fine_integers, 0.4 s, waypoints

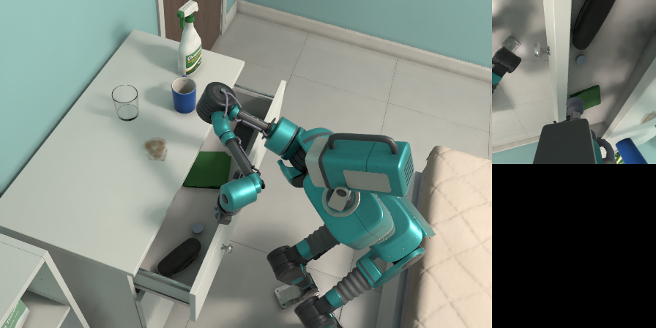R 383 -158 216, 9 -28 -96, 87 -44 21, 40. Camera 709 462 1405, -32 -51 -80, -89 44 8
38283,-15767,21635,24447,14657,-977,4000

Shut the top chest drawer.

38276,-8826,21046,21437,15284,-2798,4000
